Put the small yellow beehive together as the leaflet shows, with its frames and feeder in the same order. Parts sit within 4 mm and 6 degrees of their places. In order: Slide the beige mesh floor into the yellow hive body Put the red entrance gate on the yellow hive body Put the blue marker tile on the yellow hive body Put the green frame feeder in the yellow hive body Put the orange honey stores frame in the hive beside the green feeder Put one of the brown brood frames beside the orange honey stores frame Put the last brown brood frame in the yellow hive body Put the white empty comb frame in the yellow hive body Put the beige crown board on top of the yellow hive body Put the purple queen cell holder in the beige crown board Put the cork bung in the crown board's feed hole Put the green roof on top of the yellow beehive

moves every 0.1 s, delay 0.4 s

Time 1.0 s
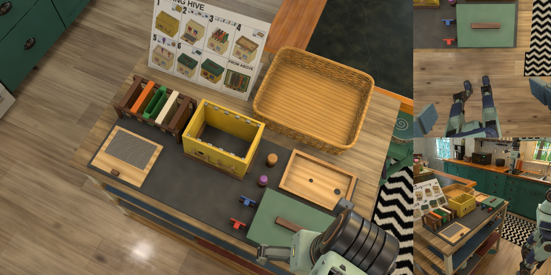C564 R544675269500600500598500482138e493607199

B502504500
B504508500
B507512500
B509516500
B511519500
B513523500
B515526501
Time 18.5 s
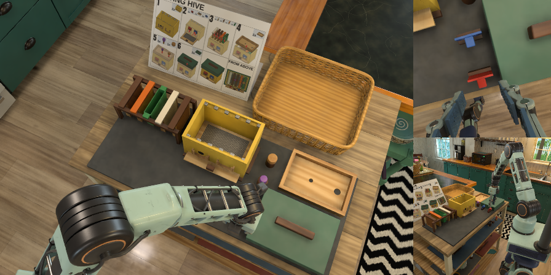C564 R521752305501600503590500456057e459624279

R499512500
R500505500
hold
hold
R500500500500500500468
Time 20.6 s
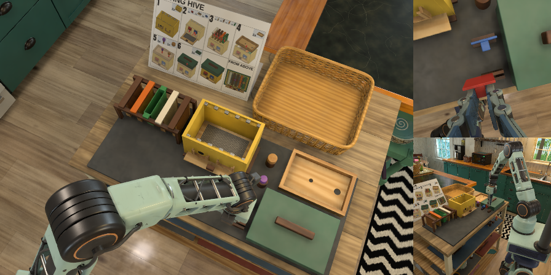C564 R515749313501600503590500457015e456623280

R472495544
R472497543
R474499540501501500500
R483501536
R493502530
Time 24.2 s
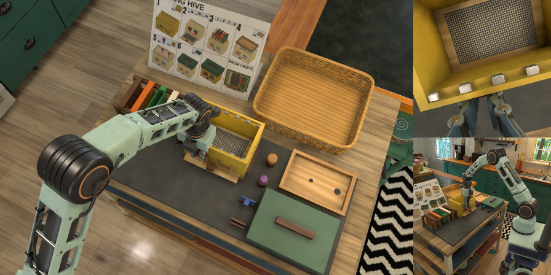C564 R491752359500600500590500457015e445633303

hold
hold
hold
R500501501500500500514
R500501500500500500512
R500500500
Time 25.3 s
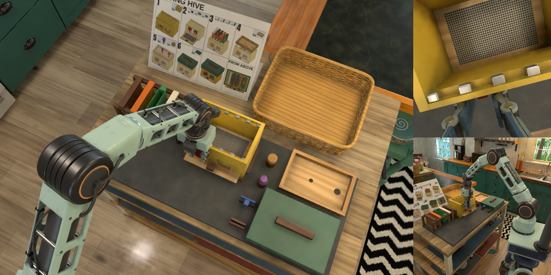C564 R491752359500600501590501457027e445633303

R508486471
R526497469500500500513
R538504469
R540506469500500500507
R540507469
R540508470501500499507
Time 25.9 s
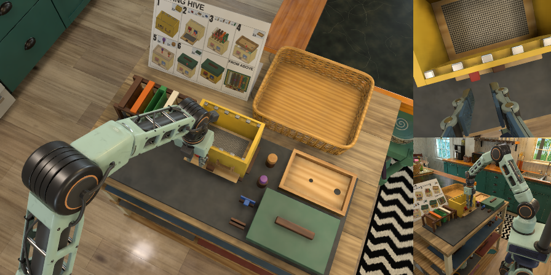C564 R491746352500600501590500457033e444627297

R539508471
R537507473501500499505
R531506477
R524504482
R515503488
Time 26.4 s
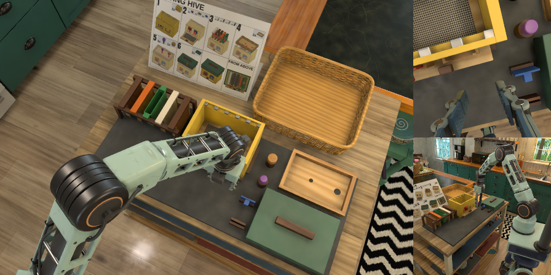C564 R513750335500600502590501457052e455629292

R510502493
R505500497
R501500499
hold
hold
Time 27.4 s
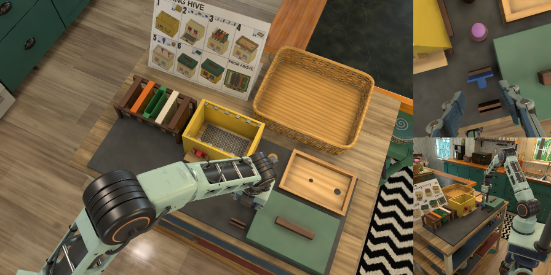C564 R529753323501600503590500457057e465633288

R500512500
R499505500
hold
hold
R501500500500500500468
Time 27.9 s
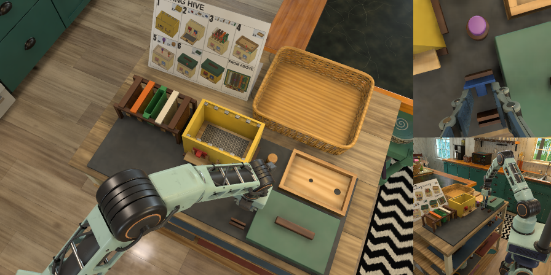C564 R529763323501600504590501457032e469638290

hold
R500500500
hold
hold
hold
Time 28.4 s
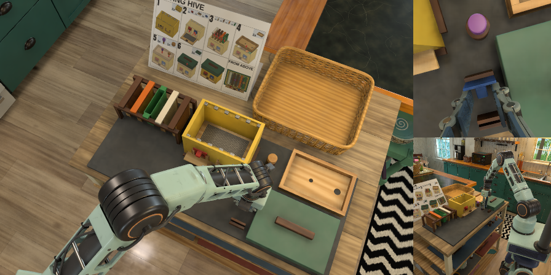C564 R529765323501600504590500457032e469638290

hold
hold
R500485501
R498471502
R490464509
R481466519
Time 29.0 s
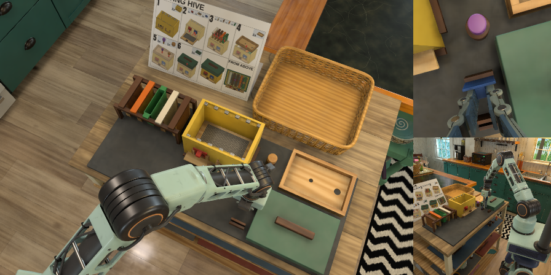C564 R529765323501600504590501457015e469638290

R474472526500500500500
R470479529500500500500
R469485529501500500500
R472489529
R482494527
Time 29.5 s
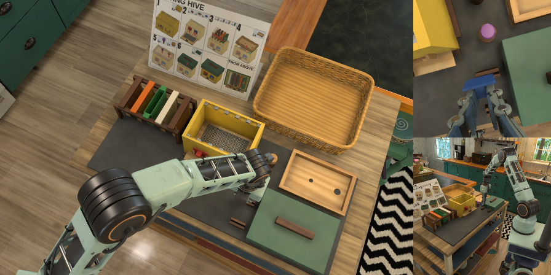C564 R525751327502600504590500457015e462631288

R493498525
R500501518
R503502511
hold
hold
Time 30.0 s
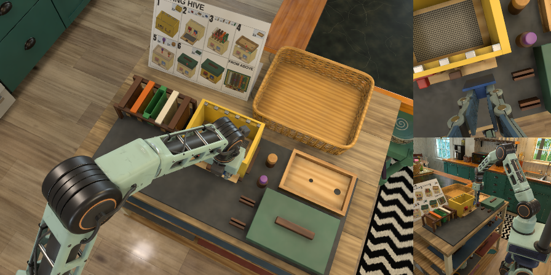C564 R510743343502600505590500457015e452627292

hold
hold
R500500501
R501501502
R501502503
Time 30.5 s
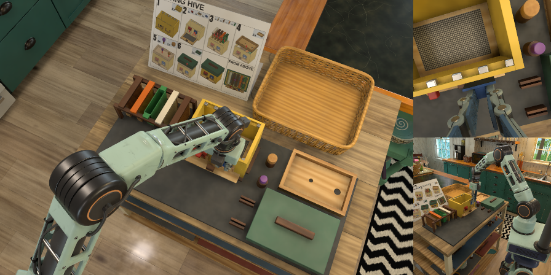C564 R511743348502600505590501457015e453630295

R502503503
R502503503
R501504502
R500505501
R500505500
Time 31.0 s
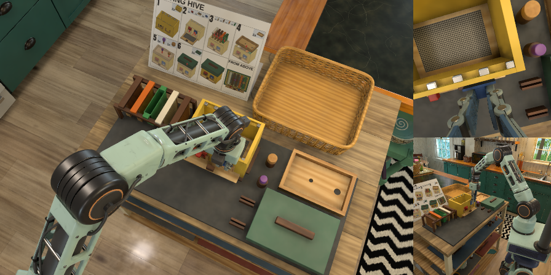C564 R511744349502600505590501457015e453630295

R500505500
R500504500499500500500
R500504501
R500504501498500501500
R500504500
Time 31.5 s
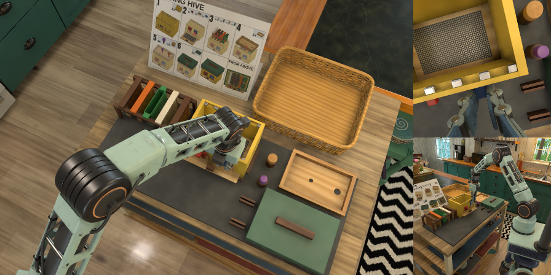C564 R511746349502600505590501457015e454632296

R500503500499500501500
R500503500499500501500
R501504501498500501500
R500505501
R500505500
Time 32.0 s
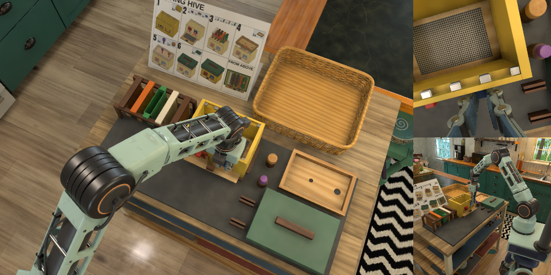C564 R511748350501600502590501457015e455634298

R500505500
R500505500
R500504500
R500502500
hold
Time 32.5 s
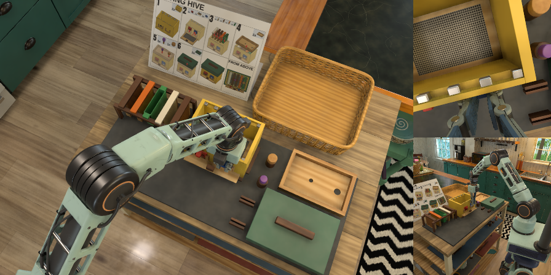C564 R511751350499600500590501457015e456636300

hold
R500500500500500500514
R500500500500500500512
hold
hold
hold
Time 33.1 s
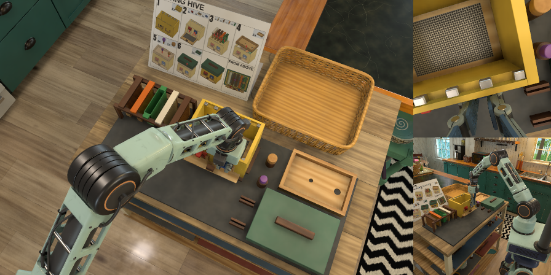C564 R511752350499600500590501457015e457636300

hold
R495489491
R490477485
R485467493
R481464508500500500503
R476470523
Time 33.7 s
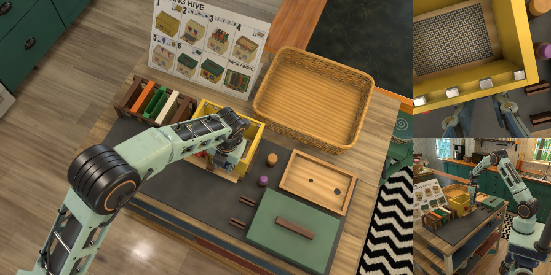C564 R511752350499600500590501457027e457636300

R472478531499500500505
R470486537
R469493538
R469498537
R468500538500500500504
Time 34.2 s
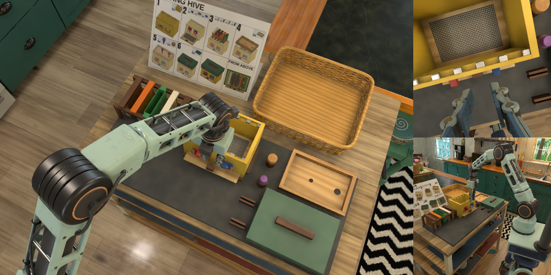C564 R501735352500600501590500457031e448627295

R467501539
R467501538501500501503
R469501537
R469503537
R468505538
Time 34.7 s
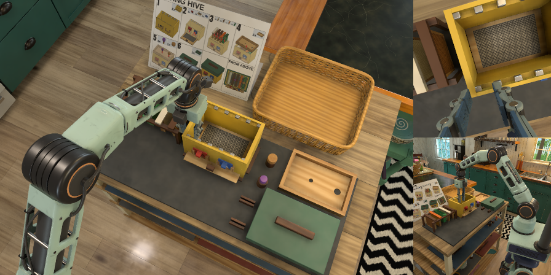C564 R483732373500600500590500457037e441630303

R468506538500500500504
R470507536
R472508533
R477508527
R481506521
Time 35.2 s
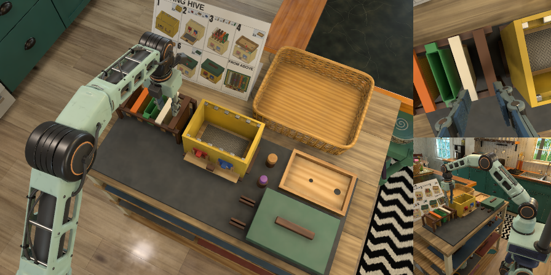C564 R466733394499600500590501457042e435640314

R488504515
R493502509
R497501504501500500500
hold
hold
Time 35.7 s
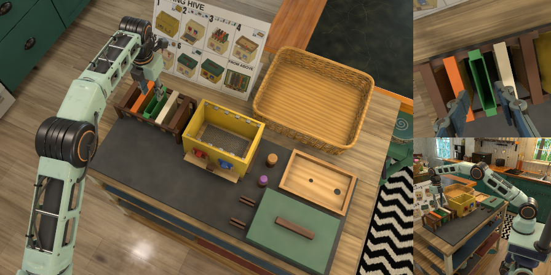C564 R453737409499600500590500457044e431654325

hold
R500505499500500500484
R500511497500500500468
R499515496
R499517498
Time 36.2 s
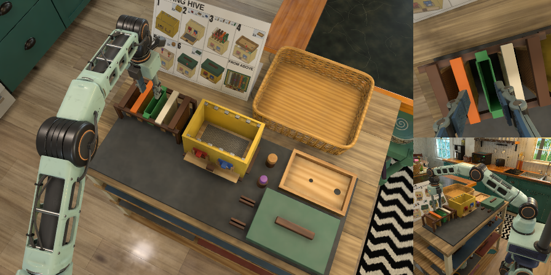C564 R451737410499600500590501457044e430656326

R499519499
R500519499
R500514500
R500509500
R500504500
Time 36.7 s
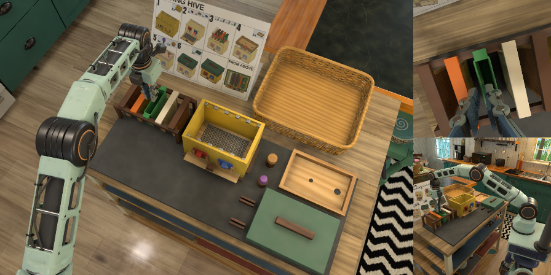C564 R451745409499600500590501457012e430656326

hold
hold
R500500500500500500488
R500500500
hold
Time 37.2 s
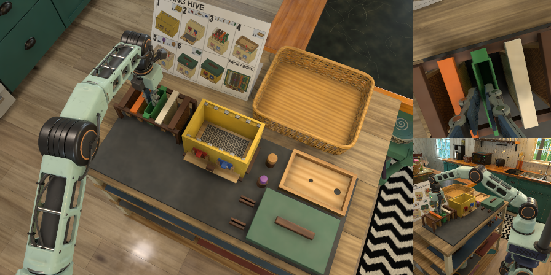C564 R451750409499600500590501457012e430658327

hold
hold
hold
hold
hold
R500484500
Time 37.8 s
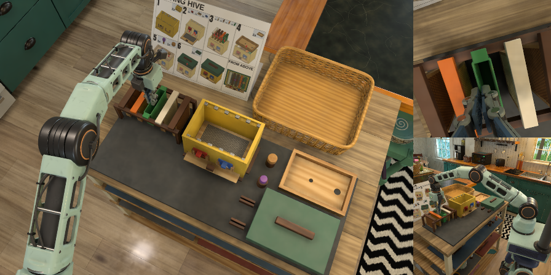C564 R451750409499600500590501457002e430658327

R500467500
R500454499
R500450500
R501448500
R503449499
R513455493
R524464487
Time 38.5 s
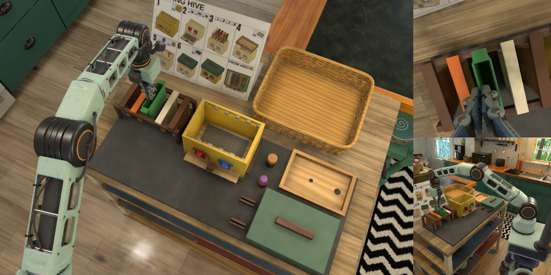C564 R451741409499600501590501457002e429653325

R535479482
R543492478
R547499475
R547500475
R546500476
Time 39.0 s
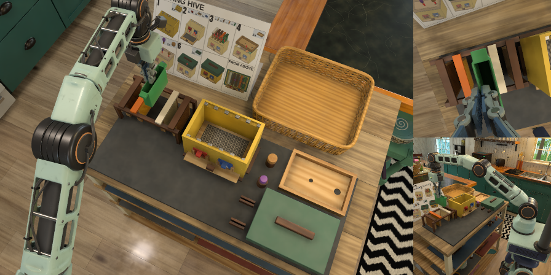C564 R456712406499600501590501457002e432649322

R545501476
R546500476
R546500476
R546500475
R545501476
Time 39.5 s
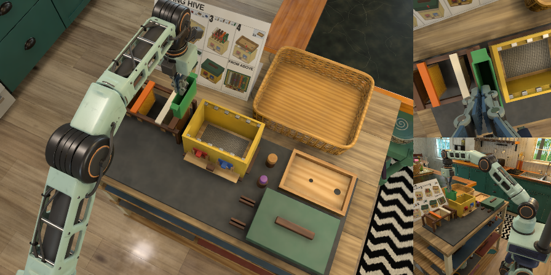C564 R481710393499600501590501457002e443643314

R546500476
R545503476
R540514478
R533526482
R521537490
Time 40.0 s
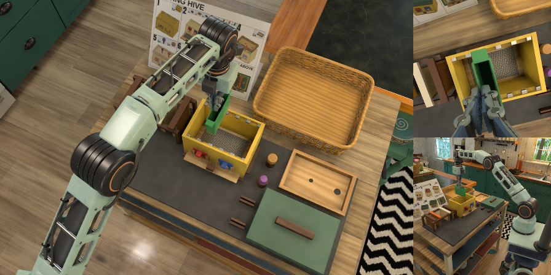C564 R507711380499600501590501457002e455644309

R508543496
R500538500
R499529500
R499520500
R500512500e497503504
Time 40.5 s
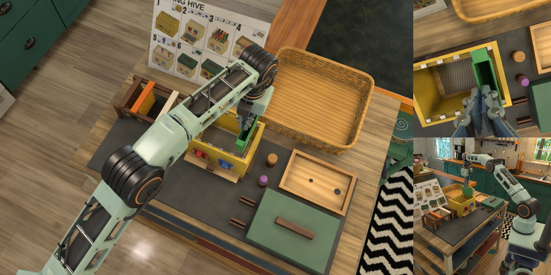C564 R526721370499600501590501457002e466651306

R499505500e497501504
hold
R500499500
hold
R500500500
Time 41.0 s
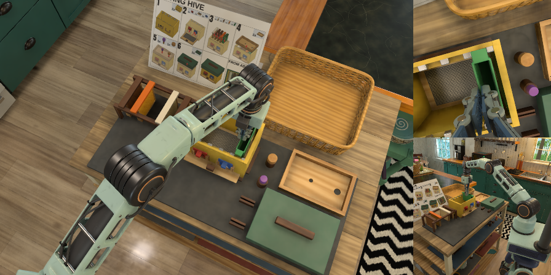C564 R526736370499600501590501457002e465653308

R500502500
R500504500
R500506500
R500506500
R500505500
R500505500
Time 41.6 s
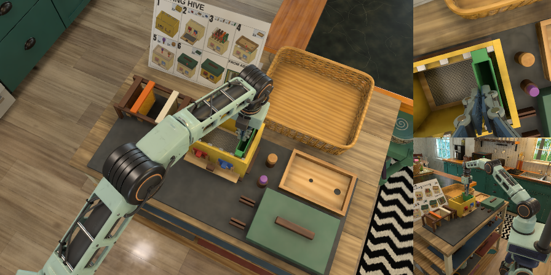C564 R526737370500600501590501457002e465653308

R500505500
R500505500
R500503500
hold
hold
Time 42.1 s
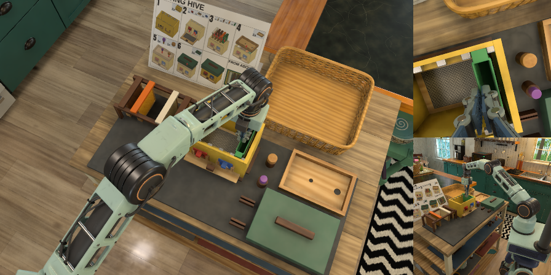C564 R526740370500600501590501457002e465654309

R500501500500500500514
R500501500500500500503
hold
hold
hold
hold
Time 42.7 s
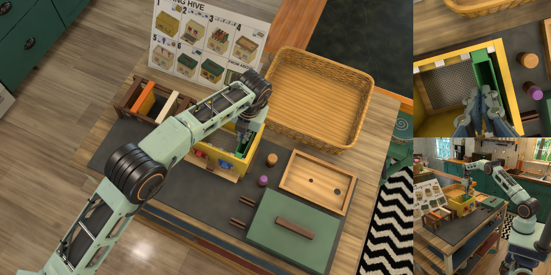C564 R526741370500600501590501457003e466654309

R500490500
R500480500
R500478500
R500483500
R501488500
R500493500
hold
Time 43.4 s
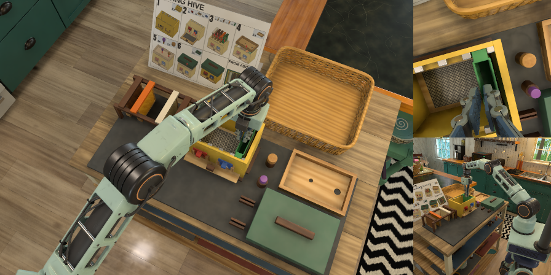C564 R526737370500600501590501457008e465653308

hold
R500500500
hold
hold
B502503500
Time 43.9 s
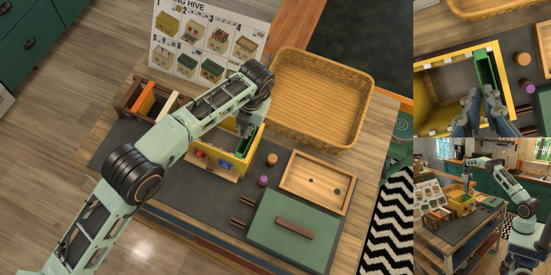C564 R526731370500600501590501457008e465652308

B504507500
B504507500
hold
hold
hold
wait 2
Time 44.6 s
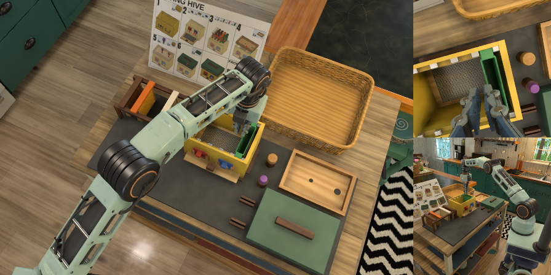C564 R524731372500600501590501457008e463652309

hold
R487500507500500500504
R472500515500500500509
R461499521
R459499522500500500504
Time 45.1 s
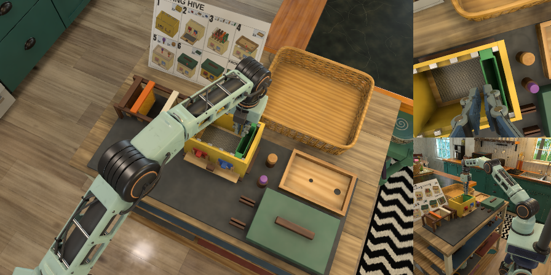C564 R524731371500600501590501457008e463652309

R457500523
R456500524500500500504
R455500524
R455500523500500500505
R456501523
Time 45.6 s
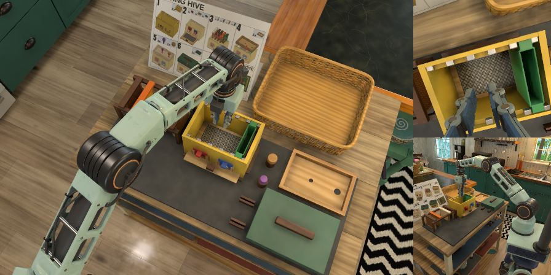C564 R507731380500600501590501457021e455647312

R456502524500500500504
R456503524
R457504524500500501505
R457505523
R457507523500500500504
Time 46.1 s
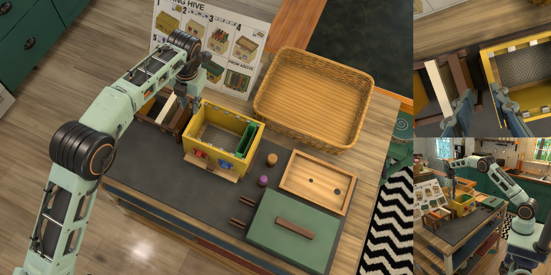C564 R482732393500600501590500457032e442645317

R458506522501500500500
R461506521
R468505518
R474504514500500500503
R483502509
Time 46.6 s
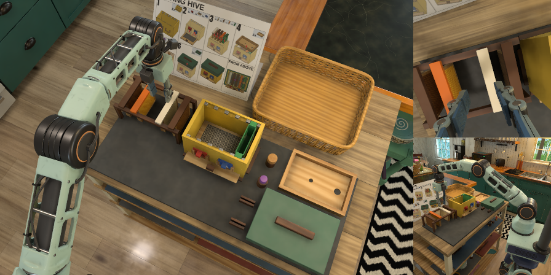C564 R458734406500600500590500457043e432650324

R490502505
R496501502
hold
hold
hold
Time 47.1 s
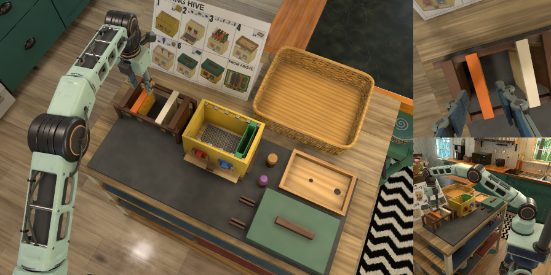C564 R444736414500600500590500457046e425656328

R499511497500500501488
R497521495
R498523497
R499519499
R500514500
R500508500
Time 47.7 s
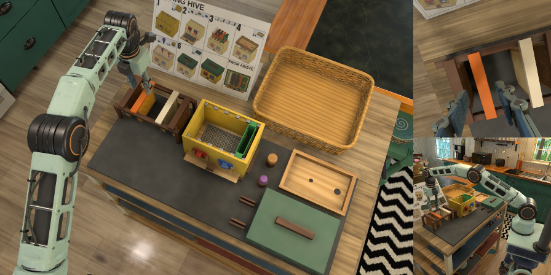C564 R443737414500600501590501457046e425656329

R500504500
hold
hold
R500500500500500500466
hold
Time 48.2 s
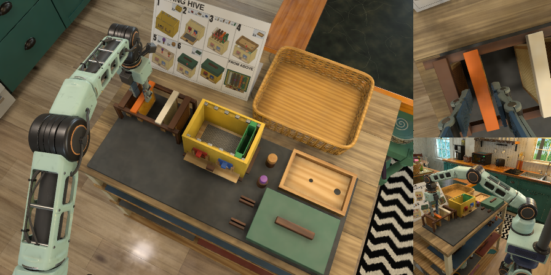C564 R443748413499600500590501457034e425658329

hold
hold
hold
hold
hold
hold
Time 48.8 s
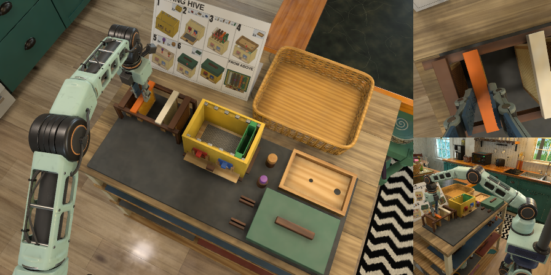C564 R443748413499600500590501457021e425658329

R500483500
R500465500
R501452500
R501449500
R501447500
R502448499
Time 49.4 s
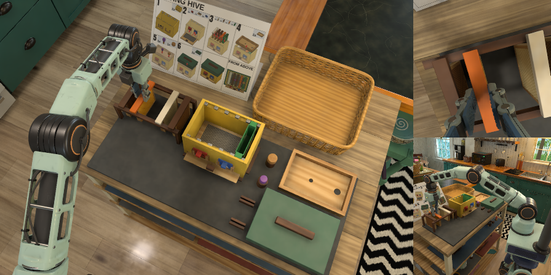C564 R443746413499600500590501457021e424657329

R513453493
R526463487
R538478481
R545492477
R547499475
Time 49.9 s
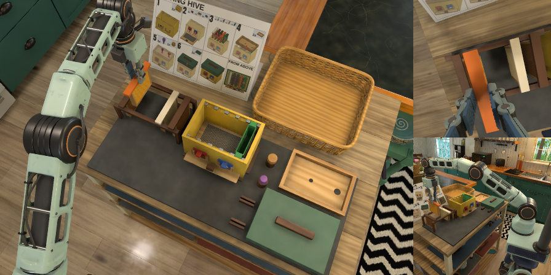C564 R443718412499600501590501457021e425652326

R547500474
R547500474
R547499475
R548499475
R547500475
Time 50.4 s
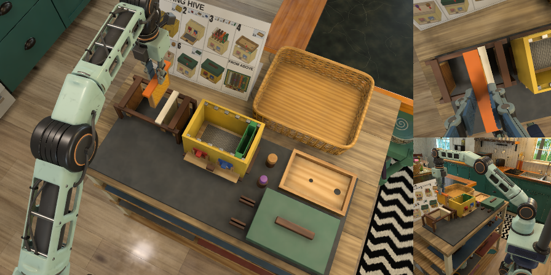C564 R464707402499600501590501457021e434645320

R547500475
R546500475
R547500475
R546503476
R541514478
